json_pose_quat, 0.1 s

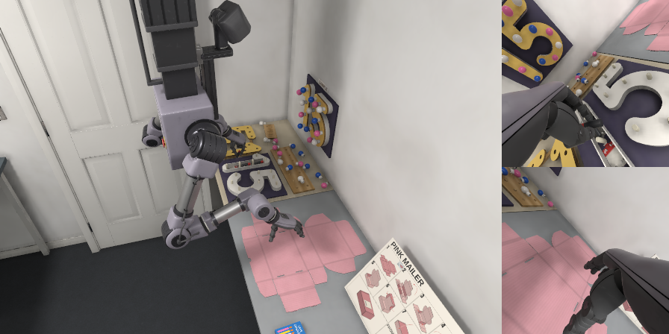R 295 -303 964, 1 -11 -99, 100 8 0, 96, tips 15 -12 123, 26 105 124, 5 106 125, -16 106 122, -40 102 103. L 287 314 947, 1 10 -99, -97 26 1, 2, tips 14 -33 124, 21 -56 126, 5 -45 65, -12 -42 58, -28 -40 52. Base. Camera -111 -1155 2082, 23 74 -63, 95 -31 -2
{"right": {"position": [0.295, -0.303, 0.964], "rotation": [0.040, 0.678, 0.733, -0.039], "gripper": 0.096, "thumb": [0.015, -0.012, 0.123], "index": [0.026, 0.105, 0.124], "middle": [0.005, 0.106, 0.125], "ring": [-0.016, 0.106, 0.122], "little": [-0.040, 0.102, 0.103]}, "left": {"position": [0.287, 0.314, 0.947], "rotation": [0.037, -0.607, 0.793, 0.037], "gripper": 0.002, "thumb": [0.014, -0.033, 0.124], "index": [0.021, -0.056, 0.126], "middle": [0.005, -0.045, 0.065], "ring": [-0.012, -0.042, 0.058], "little": [-0.028, -0.040, 0.052]}, "base": [0.000, 0.000, 0.000]}

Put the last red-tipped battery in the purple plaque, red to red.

{"right": {"position": [0.295, -0.303, 0.965], "rotation": [0.041, 0.678, 0.733, -0.040]}, "left": {"position": [0.282, 0.322, 0.935], "rotation": [0.032, -0.540, 0.841, 0.030], "gripper": 0.000, "thumb": [0.016, -0.041, 0.122], "index": [0.020, -0.049, 0.124], "middle": [0.005, -0.044, 0.065], "little": [-0.027, -0.039, 0.052]}}
